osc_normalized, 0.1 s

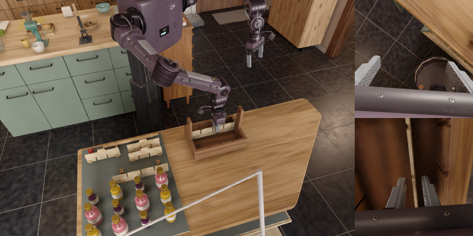R 484 -59 62, 0 0 -100, -82 58 0, 26. L 474 314 282, 17 -1 -99, -3 -100 0, 110. Base. Camera 947 -859 1070, -48 52 -71, 77 64 -5

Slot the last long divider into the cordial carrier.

[0.001, 0.002, 0.063, 0.000, 0.000, 0.000, 0.53, 0.000, 0.000, 0.000, 0.000, 0.000, 0.000, -1.00, 0.000, 0.000, 0.000]
